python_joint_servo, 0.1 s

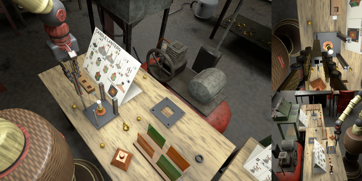R joints -10 -13 35 121 0 36 -68, 385 63 318, 0 -1 -100, 98 -19 0, 21. Torso joints 363. Camera 139 -424 863, 51 34 -79, 61 -79 6
arm.servo_j([-0.178, -0.220, 0.613, 2.106, -0.008, 0.636, -1.192])
arm.gripper.move(0.021)
torso.move(0.363)

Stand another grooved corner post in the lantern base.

arm.servo_j([-0.175, -0.215, 0.619, 2.106, -0.008, 0.625, -1.195])
arm.gripper.move(0.012)
